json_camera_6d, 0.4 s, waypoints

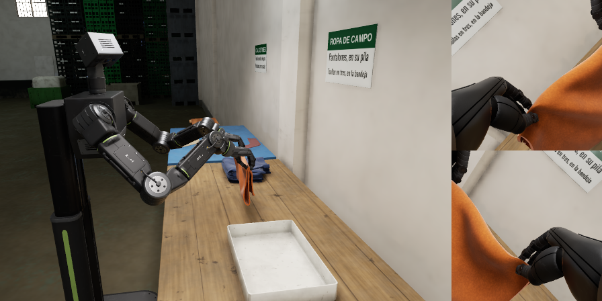R 92 67 1312, 36 85 38, 86 -46 21, 3, tips 15 33 104, 19 49 106, 2 48 106, -11 41 103, -23 42 92. L 66 13 1503, 39 89 24, -92 36 14, 1, tips 17 -34 104, 18 -49 106, 1 -46 105, -11 -40 102, -23 -41 92. Base. Camera 1470, -1 -96 -28
{"right": {"position": [0.092, 0.067, 1.312], "rotation": [-0.357, -0.252, 0.899, 0.862, -0.459, 0.214], "gripper": 0.003, "thumb": [0.015, 0.033, 0.104], "index": [0.019, 0.049, 0.106], "middle": [0.002, 0.048, 0.106], "ring": [-0.011, 0.041, 0.103], "little": [-0.023, 0.042, 0.092]}, "left": {"position": [0.066, 0.013, 1.503], "rotation": [-0.041, 0.277, -0.960, -0.922, 0.361, 0.143], "gripper": 0.001, "thumb": [0.017, -0.034, 0.104], "index": [0.018, -0.049, 0.106], "middle": [0.001, -0.046, 0.105], "ring": [-0.011, -0.040, 0.102], "little": [-0.023, -0.041, 0.092]}, "base": [0.000, 0.000, 0.000]}

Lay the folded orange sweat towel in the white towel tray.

{"right": {"position": [0.092, 0.067, 1.311], "rotation": [-0.357, -0.259, 0.898, 0.867, -0.449, 0.215], "gripper": 0.000, "thumb": [0.017, 0.063, 0.088], "index": [0.016, 0.029, 0.097], "middle": [0.004, 0.037, 0.100], "ring": [-0.011, 0.039, 0.103], "little": [-0.023, 0.042, 0.092]}, "left": {"position": [0.066, 0.013, 1.503], "rotation": [-0.040, 0.278, -0.960, -0.925, 0.354, 0.141], "gripper": 0.000, "thumb": [0.017, -0.062, 0.088], "index": [0.016, -0.028, 0.097], "middle": [0.004, -0.036, 0.100], "ring": [-0.011, -0.040, 0.102], "little": [-0.023, -0.041, 0.092]}, "base": [0.009, -0.105, 0.000]}
